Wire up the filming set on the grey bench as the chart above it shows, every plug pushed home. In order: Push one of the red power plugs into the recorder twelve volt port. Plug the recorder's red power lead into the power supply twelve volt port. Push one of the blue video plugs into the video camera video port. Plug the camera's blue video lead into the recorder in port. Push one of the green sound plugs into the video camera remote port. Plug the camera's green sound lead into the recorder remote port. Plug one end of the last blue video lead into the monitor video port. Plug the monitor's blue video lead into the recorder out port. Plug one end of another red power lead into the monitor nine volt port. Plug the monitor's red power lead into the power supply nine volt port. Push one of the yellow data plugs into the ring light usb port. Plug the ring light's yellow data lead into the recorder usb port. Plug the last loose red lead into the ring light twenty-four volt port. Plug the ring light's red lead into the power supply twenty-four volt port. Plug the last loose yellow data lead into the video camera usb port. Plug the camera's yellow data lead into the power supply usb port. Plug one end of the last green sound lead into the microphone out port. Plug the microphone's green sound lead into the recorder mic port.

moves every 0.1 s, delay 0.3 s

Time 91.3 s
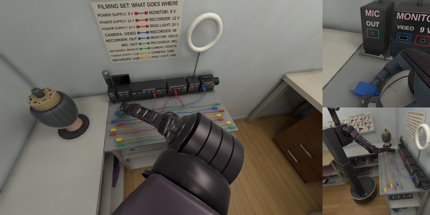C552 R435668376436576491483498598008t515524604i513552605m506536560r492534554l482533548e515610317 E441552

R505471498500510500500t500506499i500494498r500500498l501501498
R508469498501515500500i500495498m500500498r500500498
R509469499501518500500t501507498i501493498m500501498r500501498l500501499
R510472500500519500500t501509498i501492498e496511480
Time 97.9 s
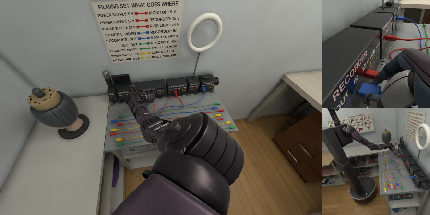C552 R485656403491575566598497517006t513526604i513552605m506538553r492537547l481535543e498608313 E441552

R498500506
R498500507
R498500507t510535480
R498500508
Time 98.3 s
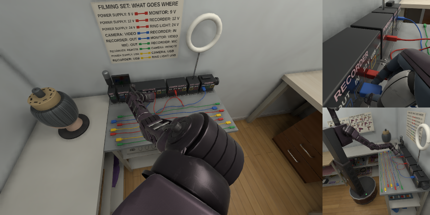C552 R485656404491575566598497517005t512528603i513553605m506538553r492537547l481535543e497607314 E441552

hold
hold
hold
R500499501
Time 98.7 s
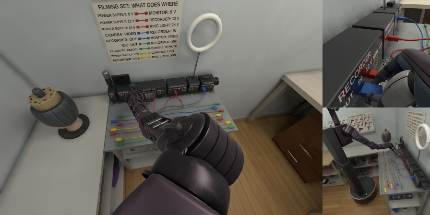C552 R485656405491575566599497517005t511528603i513554605m506538553r492537547l481535543e497606316 E441552

R500499497t508528487i507468484
R500500497t502510497i502488497
Rt498499500i500501500
Rt498498500i500504500
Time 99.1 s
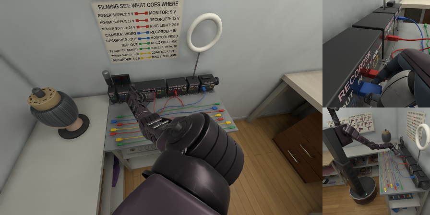C552 R485656404491575566598497517005t513528603i513553605m506537553r492537547l481535543e497606315 E441552

Rt498498499
hold
R501498498
R501494496t500498500i500499500m500500501r500500501l500500501
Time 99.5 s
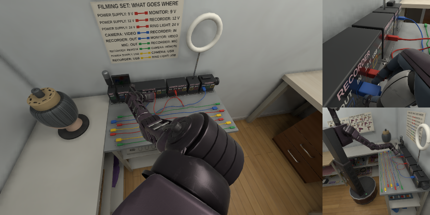C552 R485656403491575566598497517010t513525604i513556605m506537553r492537547l481535543e497607313 E441552

R501488493m500499503r500499502l500499502
R502481486t500498501m500499504r500498503l500499503
R506476479t501498501i500501500m499499508r500497508l501498506
R518476475t502506499i501493498m499500506r500498506e511520470
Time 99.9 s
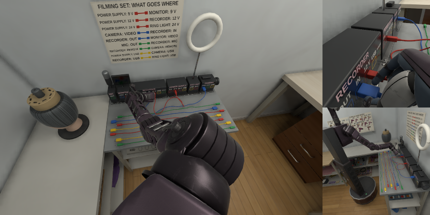C552 R485655402491575566598497517011t512523603i513556605m506537554r492537547l481535543e498608312 E441552

R530480475t501501501i500499500r500500505l501499504e508519465
R540485477t501508498i501491498r500501500l500500501e509517465
R545487478t500498501i500503501m500500501r500500501
R547488479i499504501
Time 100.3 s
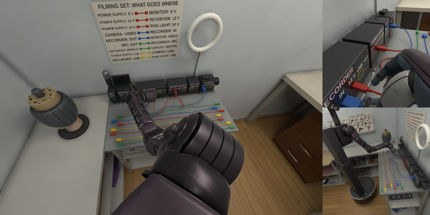C552 R490645394490575566598498517008t513524603i513553604m505536561r492533555l482533549e501615303 E441552

R546489480e516509476
R538491483e510506480
R528493487
R516495492
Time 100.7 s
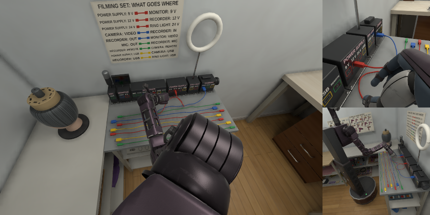C552 R509640386490575566598497518009t513524604i513555605m505536562r492534556l482533550e508621290 E441552

hold
hold
hold
hold
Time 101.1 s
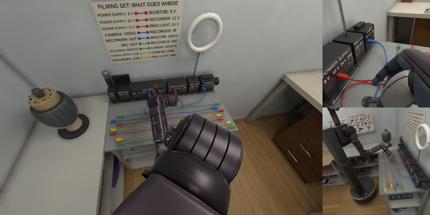C552 R519637382490575566598497517011t513523604i513556605m505536562r492534556l482533550e512623284 E441552

B500499499
B499493493
R500500500 B498482482
B496470469
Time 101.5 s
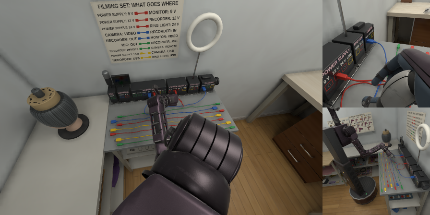C552 R519637382491575566598497517011t513523604i513556605m505536562r492534556l482533550e513623284 E441552

B494460457
B492452449
B491448444
B491446443
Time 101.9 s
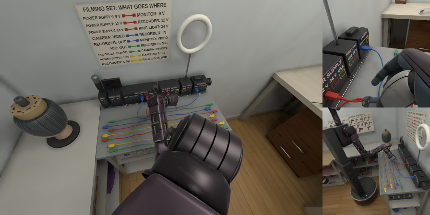C552 R520637382491574566598497517011t513523604i513556605m505536562r492534556l482533550e511623283 E441552

B491447444
B492453449
B493460457
B495470468
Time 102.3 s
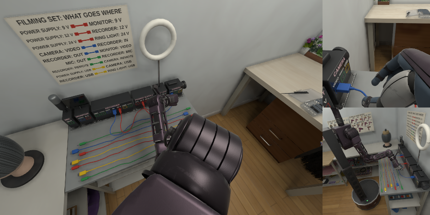C552 R519638382491575566598497517011t513523604i513556605m505536562r492534556l482533550e510623281 E441552

B498482481
hold
hold
hold
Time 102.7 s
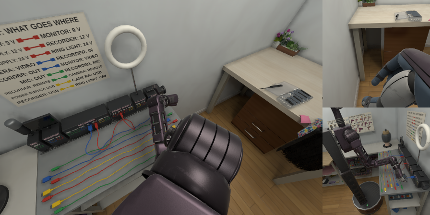C552 R518638381490575566598497517011t513523604i513556605m505536562r492534556l482533550e510623281 E440552

hold
hold
hold
hold
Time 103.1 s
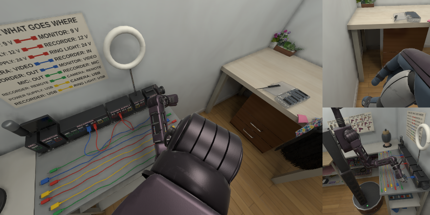C552 R519637382491575566598497517011t513523604i513556605m505536562r492534556l482533550e513623284 E441552

hold
R499499500500499499500
R499498501498495496500
R498496502495489491500
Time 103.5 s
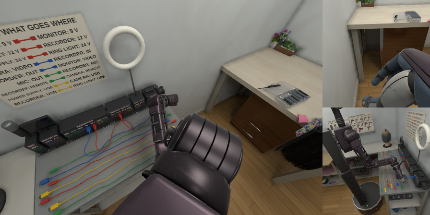C552 R519638382491575566598497517011t513523604i513556605m505536562r492534556l482533550e513623284 E441552

R496494503493482485500
R493493503490475479500e530501506
R491495501488469474500
R489497498485464468500
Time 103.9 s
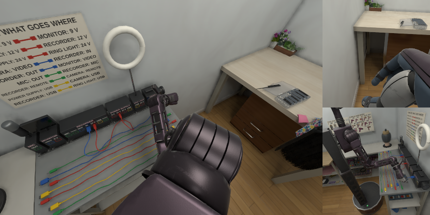C552 R519637383491578561595489528011t513523604i513556605m505536562r492534556l482533550e515623284 E441552

R487500494484461464500
R487504489483459461500
R488509484482458460500
R491512480482459460500e540487508
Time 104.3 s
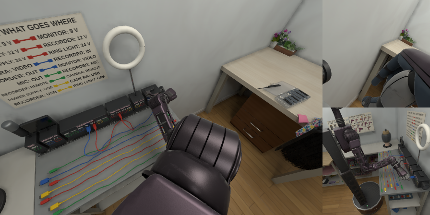C552 R515635382502590544562465570011t513523604i513556605m505536562r492534556l482533550e528623287 E441552

R494514478484462463500e535487507
R496513479486466468500e530487506
R498512481488472472500e524488506
R499509485491479480500e517490505
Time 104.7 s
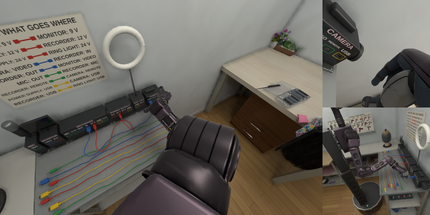C552 R512639376530590532498467594011t513523604i513556605m505536562r492534556l482533550e546619291 E441552

R500506490494487488500
R500503495497494495500
hold
hold
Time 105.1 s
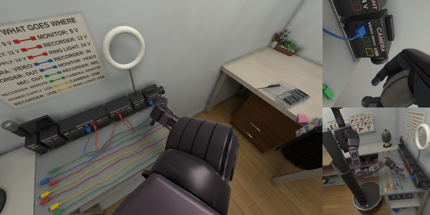C552 R512644368552578536449495586011t513523604i513556605m505536562r492534556l482533550e556614294 E441552

hold
R501510503
R504523506
R507534508
R507539508501499500500
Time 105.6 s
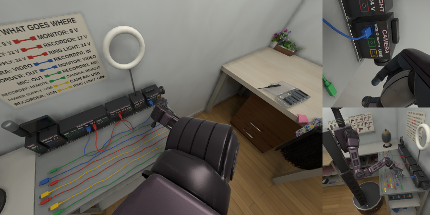C552 R512644367553577536446498584011t513523604i513556605m505536562r492534556l482533550e557613294 E441552

R505536506
R502529502
R500521500
R500514499t500505500i501495500
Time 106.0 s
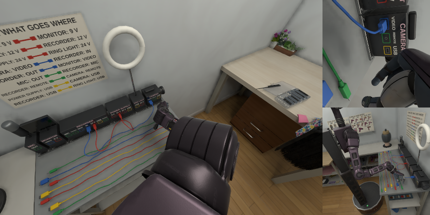C552 R514655370553577536446498584011t513523604i513556605m505536562r492534556l482533550e556615293 E441552

R500508500
Rt500505500i501494500
R499501500t500505500i500495500
Rt501505500i500494500
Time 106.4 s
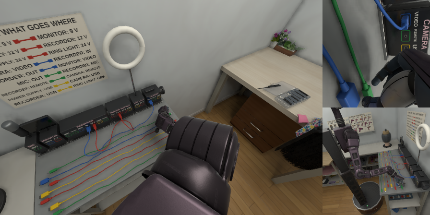C552 R516667371553576537445497584010t513524604i513555606m505536562r492534556l482533550e553616291 E441552

Rt501505500i501493500
R500501499t501504499i501495498r500500499
Rt502509497i502491496m500500498r500500498l500500499
Rt502510496i502490495m500500497r500500497l501500498
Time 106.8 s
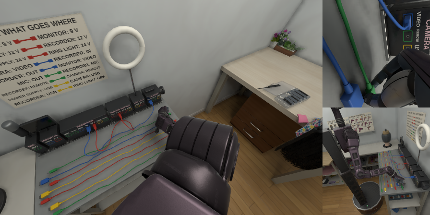C552 R515668372552576537445497584003t512528605i513550606m505536562r492534556l482533550e553616292 E441552

Rt502511496i502488496
Rm500500497r500500498l501500498
Rr500500498l500500498
R500496499t501512496i502486495m500500497r500500498
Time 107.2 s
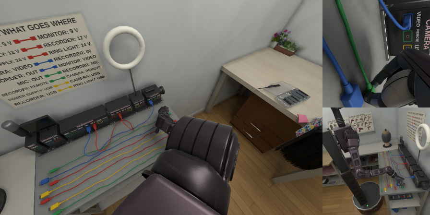C552 R515668372552576537445497584001t512529605i513550606m505536561r492534554l482533549e553616291 E441552

R500487499499499500500i503485495r500500498l500500498
R499480499500494500500t501511497i502487496m500500497r500500498
R497481497500488500500t501507498i501491497r500500498l500501498
R496485496500484499500i500492498m500501498r499501499l500501499
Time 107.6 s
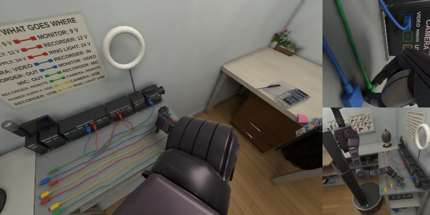C552 R515667372552577537445497584001t512530604i513549606m505537558r492533551l482533546e553616291 E441552

R496488495500482499500t502507498i501493498m500501500
R496489496500481500500m500500501r499502500
R496489496500480501500t502508498i501492497l500500501e528474514
R497489496500480500500t502509498i502490497r500501500
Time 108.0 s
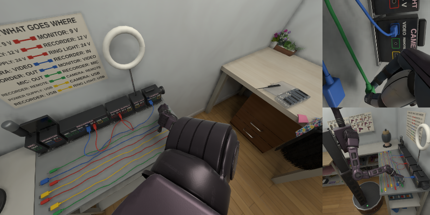C552 R514660371547576544433497575002t511529605i513549606m505537555r492534549l482534544e561612293 E441552

R497489497500481500500t501508498i501492497
R496490498500481500500i501493498
R495491499500481500500
R496492500499481500500
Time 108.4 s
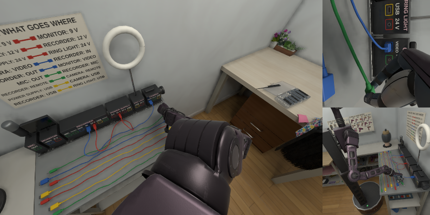C552 R513655370532576556415497553002t512529605i513549606m505537556r491535549l482534545e572602298 E441552

R496492501499481500500
R495493503500481500500
R495494505500481500500
R495496506500481500500
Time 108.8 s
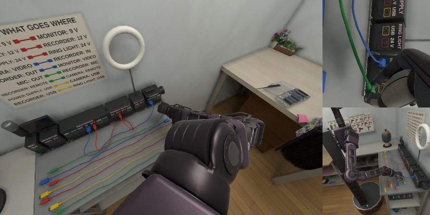C552 R511652369516576562404498528002t512529605i513549606m505537556r491535549l482534545e578590305 E441552

R495497507500481500500
R495498509500481500500
R494499510500481500500
R493502511500481500500
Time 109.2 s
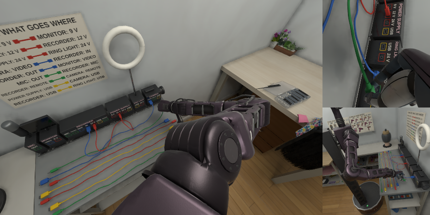C552 R508649371498577564400497500002t512529605i513549606m505537556r491535549l482534545e579578315 E441552

R492504513500481500500
R491508516500481500500
R491514519500483500500
R490515519500487500500i502491497
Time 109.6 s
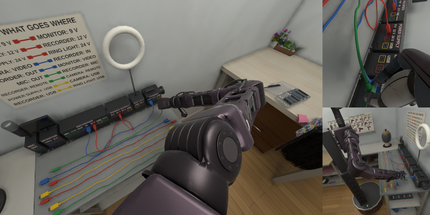C552 R506649375482576562403497475002t512529605i513549606m505537556r491535549l482534545e574570325 E441552

R490511515500492499500t501509497i502490496
R492506510499496499500t500508498i501491497m500500499l500500499
R496502504t501507498i501492498
R499500500500500500500m501500500
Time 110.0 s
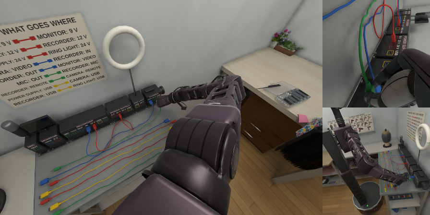C552 R501654383466576555414497450002t512529605i513549606m505537556r491535549l482534545e562574332 E441552

Rm500500501l501500501
hold
hold
hold
